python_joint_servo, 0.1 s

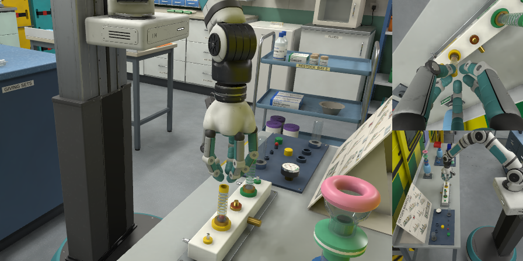R joints 41 52 86 0 38 -29, 528 -411 154, 5 -5 -100, 98 -20 6, 21, tips 0 -19 147, 18 -6 147, 11 15 146, -11 15 147, -17 -6 147. Torso joints 814. Base. Camera 720 -1065 515, -35 86 -38, 92 39 4
arm.servo_j([0.719, 0.905, 1.502, -0.006, 0.658, -0.508])
arm.gripper.move(0.021)
arm.move_thumb(0.000, -0.019, 0.147)
arm.move_index(0.018, -0.006, 0.147)
arm.move_middle(0.011, 0.015, 0.146)
arm.move_ring(-0.011, 0.015, 0.147)
arm.move_little(-0.017, -0.006, 0.147)
torso.move(0.814)
base.move(0.000, 0.000, 0.000)

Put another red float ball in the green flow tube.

arm.servo_j([0.662, 0.778, 1.751, -0.012, 0.398, -0.489])
arm.gripper.move(0.023)
arm.move_index(0.019, -0.006, 0.147)
arm.move_middle(0.011, 0.016, 0.146)
arm.move_ring(-0.011, 0.016, 0.147)
arm.move_little(-0.019, -0.006, 0.147)
